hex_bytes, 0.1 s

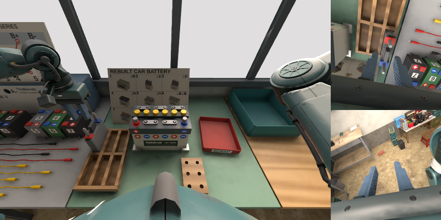R 463 33 -5, -20 39 -90, -96 10 26, 34. L -296 328 315, 1 100 0, -100 1 0, 31. Base. Head 0 43. Camera 565, 0 69 73, 100 0 0

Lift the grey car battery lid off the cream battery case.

8878D87767DC8D285EB15800800800800800800B81800800800800800
